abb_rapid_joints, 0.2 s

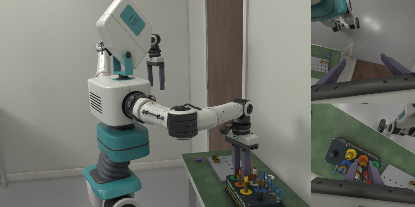R joints 57 98 -58 115 -87 87 -160, 327 -473 110, 1 0 -100, 3 100 0, 35. L joints -21 133 50 108 134 -95 46, 360 255 343, 0 0 -100, 0 100 0, 128. Torso joints 387. Base. Camera -417 -1294 652, 43 87 -23, 89 -45 -5
T_ROB_R: MoveAbsJ [56.7,97.7,-58.4,115.2,-86.7,86.5,-159.7], vmax, fine, tool0;
T_ROB_R: g_MoveTo 35.0;
T_ROB_L: MoveAbsJ [-21.3,132.6,49.9,107.7,133.7,-94.8,46.1], vmax, fine, tool0;
T_ROB_L: g_MoveTo 128.0;
Set_torso [387.0];
Set_base [0.0,0.0,0.0];

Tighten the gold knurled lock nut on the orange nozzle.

T_ROB_R: MoveAbsJ [56.5,97.7,-58.2,115.1,-86.6,86.5,-165.8], vmax, fine, tool0;
Set_base [-0.1,0.0,0.0];
